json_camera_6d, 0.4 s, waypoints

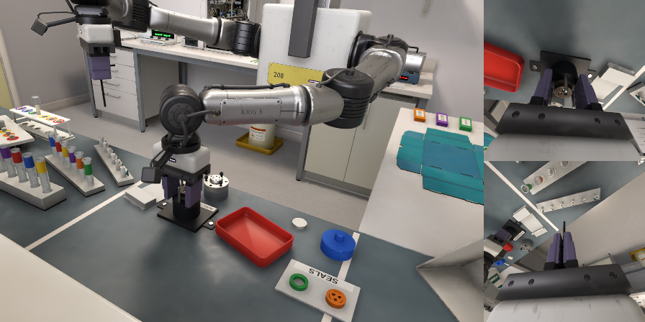R -314 -196 717, -6 89 46, -54 -41 73, 3. L -116 64 630, -7 89 46, -88 -27 40, 40. Base. Camera 414, 6 -89 -46
{"right": {"position": [-0.314, -0.196, 0.717], "rotation": [-0.839, 0.199, -0.505, -0.540, -0.414, 0.733], "gripper": 0.003}, "left": {"position": [-0.116, 0.064, 0.630], "rotation": [-0.480, 0.373, -0.794, -0.875, -0.270, 0.401], "gripper": 0.040}, "base": [0.000, 0.000, 0.000]}

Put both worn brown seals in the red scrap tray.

{"right": {"position": [-0.314, -0.196, 0.717], "rotation": [-0.840, 0.199, -0.505, -0.540, -0.414, 0.733], "gripper": 0.000}, "left": {"position": [-0.116, 0.064, 0.629], "rotation": [-0.478, 0.372, -0.796, -0.876, -0.269, 0.400], "gripper": 0.000}, "base": [0.000, 0.000, 0.000]}
